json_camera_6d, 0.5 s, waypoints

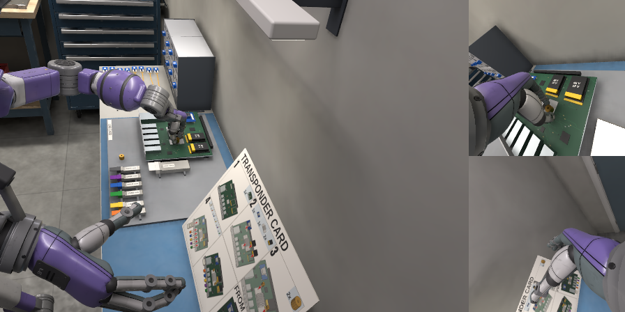R -105 118 484, 68 -12 72, 53 76 -37, 96, tips 15 -12 123, 21 106 124, 4 106 125, -13 107 122. L -197 -62 1280, -11 78 61, -41 53 -74, 8, tips 15 -30 124, 15 -63 126, 6 -43 74, -10 -40 66. Base. Camera 815, 11 -78 -61
{"right": {"position": [-0.105, 0.118, 0.484], "rotation": [0.500, -0.638, -0.586, 0.532, 0.760, -0.373], "gripper": 0.096, "thumb": [0.015, -0.012, 0.123], "index": [0.021, 0.106, 0.124], "middle": [0.004, 0.106, 0.125], "ring": [-0.013, 0.107, 0.122]}, "left": {"position": [-0.197, -0.062, 1.280], "rotation": [0.905, 0.335, -0.262, -0.410, 0.527, -0.744], "gripper": 0.008, "thumb": [0.015, -0.030, 0.124], "index": [0.015, -0.063, 0.126], "middle": [0.006, -0.043, 0.074], "ring": [-0.010, -0.040, 0.066]}, "base": [0.000, 0.000, 0.000]}

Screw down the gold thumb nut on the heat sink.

{"right": {"position": [-0.105, 0.118, 0.484], "rotation": [0.500, -0.638, -0.586, 0.532, 0.760, -0.373], "gripper": 0.096, "thumb": [0.015, -0.012, 0.123], "index": [0.021, 0.106, 0.124], "middle": [0.004, 0.106, 0.125], "ring": [-0.013, 0.107, 0.122]}, "left": {"position": [-0.196, -0.061, 1.280], "rotation": [0.798, 0.439, -0.414, -0.593, 0.444, -0.672], "gripper": 0.000, "thumb": [0.019, -0.066, 0.109], "index": [0.022, -0.029, 0.109], "middle": [0.006, -0.043, 0.070], "ring": [-0.010, -0.040, 0.062]}, "base": [0.000, 0.000, 0.000]}
